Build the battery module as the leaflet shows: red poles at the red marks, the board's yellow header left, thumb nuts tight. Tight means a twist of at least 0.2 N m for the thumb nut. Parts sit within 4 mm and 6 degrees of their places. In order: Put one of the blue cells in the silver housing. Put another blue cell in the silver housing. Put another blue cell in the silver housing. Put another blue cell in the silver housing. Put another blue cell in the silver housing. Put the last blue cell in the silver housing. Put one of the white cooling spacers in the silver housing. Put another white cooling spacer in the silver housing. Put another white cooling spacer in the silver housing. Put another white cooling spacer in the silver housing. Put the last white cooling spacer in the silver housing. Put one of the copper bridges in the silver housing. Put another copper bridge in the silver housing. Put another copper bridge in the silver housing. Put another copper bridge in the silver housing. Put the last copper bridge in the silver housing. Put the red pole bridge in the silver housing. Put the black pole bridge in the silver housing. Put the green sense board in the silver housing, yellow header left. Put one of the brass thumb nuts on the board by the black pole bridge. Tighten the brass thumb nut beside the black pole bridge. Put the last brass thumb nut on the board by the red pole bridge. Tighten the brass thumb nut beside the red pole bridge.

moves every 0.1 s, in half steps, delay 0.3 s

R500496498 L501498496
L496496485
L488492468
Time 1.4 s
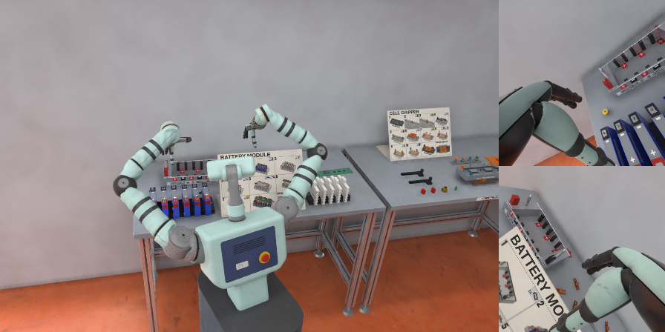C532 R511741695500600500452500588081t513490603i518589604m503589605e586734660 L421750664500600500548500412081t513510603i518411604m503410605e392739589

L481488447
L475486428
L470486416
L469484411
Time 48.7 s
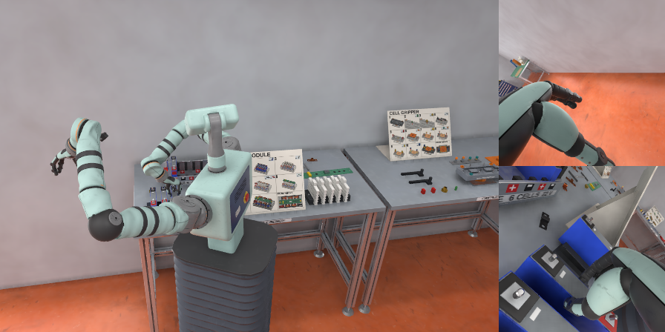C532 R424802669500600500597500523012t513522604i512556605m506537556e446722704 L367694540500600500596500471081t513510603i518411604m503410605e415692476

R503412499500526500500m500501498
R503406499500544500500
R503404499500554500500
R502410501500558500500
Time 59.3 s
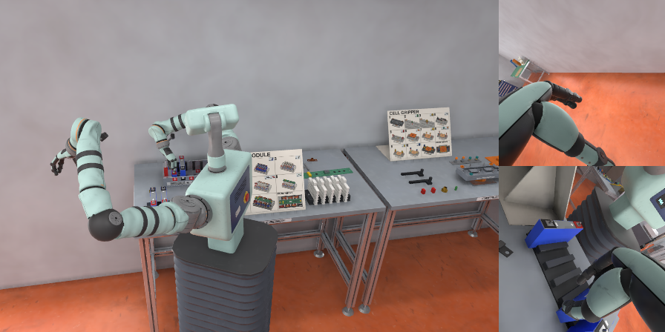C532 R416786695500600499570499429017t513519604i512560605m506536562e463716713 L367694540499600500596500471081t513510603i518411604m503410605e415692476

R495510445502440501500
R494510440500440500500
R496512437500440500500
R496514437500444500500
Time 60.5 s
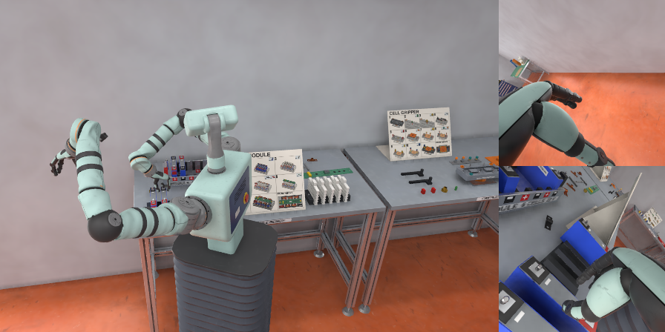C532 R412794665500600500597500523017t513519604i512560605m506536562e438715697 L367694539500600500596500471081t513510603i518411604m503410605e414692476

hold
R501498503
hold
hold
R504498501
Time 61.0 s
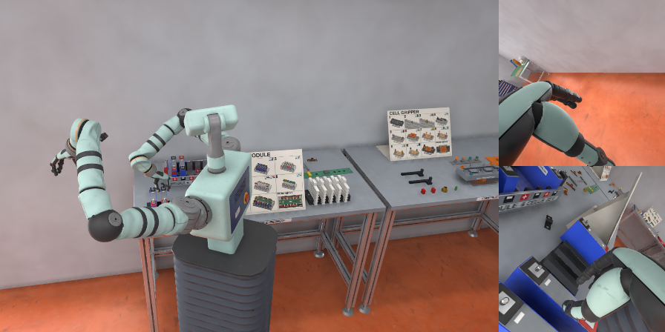C532 R412794665500600500597500523017t513519604i512560605m506536562e438715697 L367694539500600500596500471081t513510603i518411604m503410605e414692476

hold
R502504501t500498500i500502500
R502514501
R503522499
R501524498
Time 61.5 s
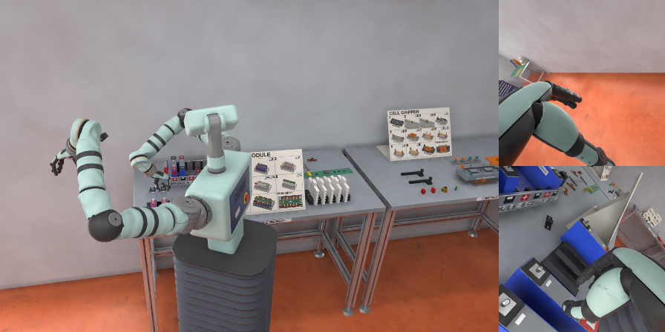C532 R412794666500600500597500523017t513518604i512560605m506536562e438716697 L367694539499600500596501471081t513510603i518411604m503410605e414692476

R500524500
R502522501
R504516501
hold
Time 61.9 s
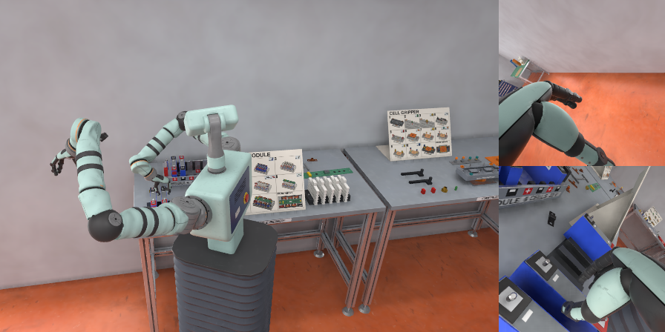C532 R412800665500600500597500523020t512517604i512562605m506536562e437719697 L367694539499600500596500471081t513510603i518411604m503410605e414692476

hold
hold
Rt500505500i500494500
hold
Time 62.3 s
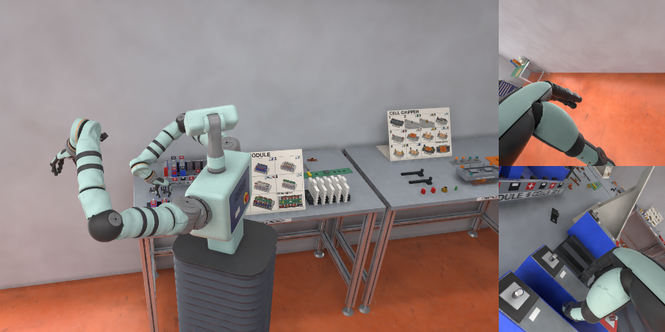C532 R412803666500600500597500523020t512517604i512562605m506536562e437721697 L367694539499600500596501471081t513510603i518411604m503410605e414692476

Ri500494500
Rt500501501i501494500
Rt501506499i502492498m499500499
Rt501514496i502485495m500500497
Rt502521493i503480492
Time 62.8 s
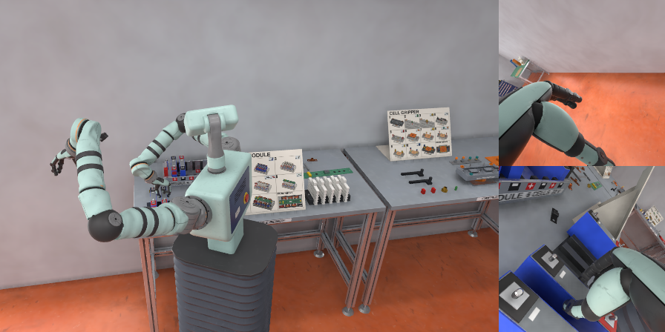C532 R412802666500600500597500523014t512520605i512557606m506536562e437721697 L367694539499600500596500471081t513510603i518411604m503410605e414692476

Rt502520494m500500497
Rt502520494i504480493m500500497
hold
Rm500500497
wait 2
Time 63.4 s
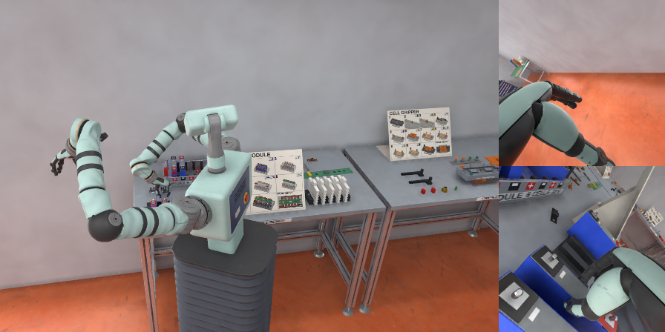C532 R412803666500600500597500523012t513521604i514555605m505537558e437721697 L367694539500600500596500471081t513510603i518411604m503410605e414692476

R502484501m500500498
R502468501
R502448501
R504428501502500501500m500501498
R506414507
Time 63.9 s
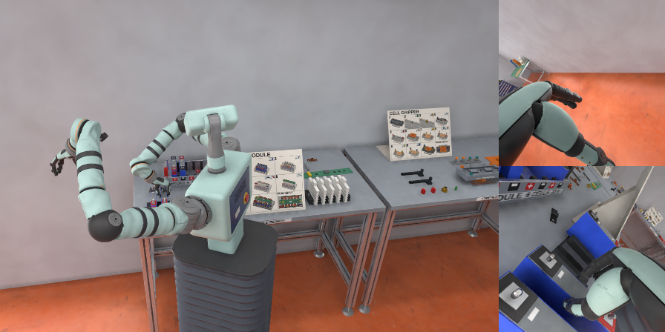C532 R412801666500600500597500523012t514521604i515555606m506537555e437719697 L367694539500600500596500471081t513510603i518411604m503410605e414692476

R508408518t503520493
R513412541
R519420565
R523440583500502500500
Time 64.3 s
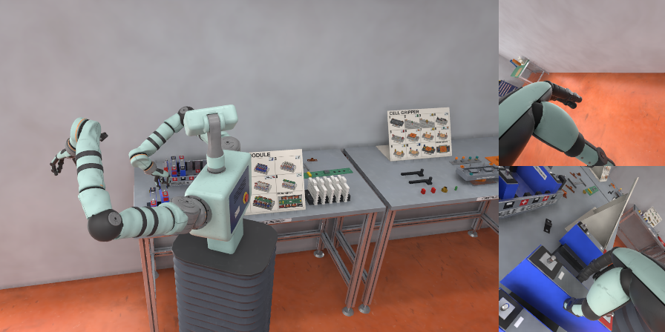C532 R412786667500600500597500523012t512522604i516555606m506537553e442708699 L367694539500600500596500471081t513510603i518411604m503410605e415692476

R527460593t504520494i500479492
R528474598501502498500
R527480600
R529484600i504480493
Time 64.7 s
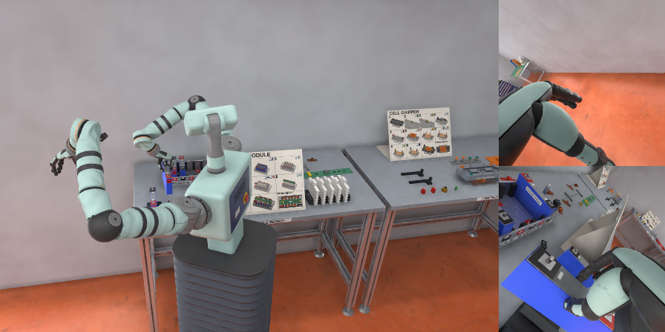C532 R416772682499600500598501522012t513522604i516555606m506538553e455699704 L367694539500600500596500471081t513510603i518411604m503410605e415692476

R529484600
R527482600502502501500
R527482600
R529486600
